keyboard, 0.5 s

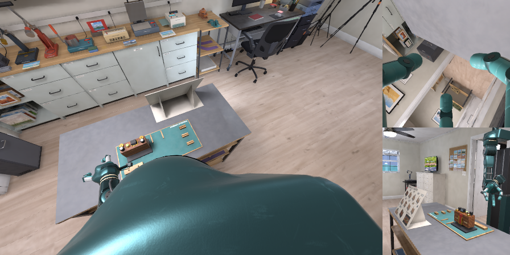R -433 631 124, -72 64 25, -13 23 -96, 69, tips 0 -43 153, 37 21 152, -37 21 153. Base. Camera 858, 0 87 50, 100 0 0

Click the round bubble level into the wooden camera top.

esc
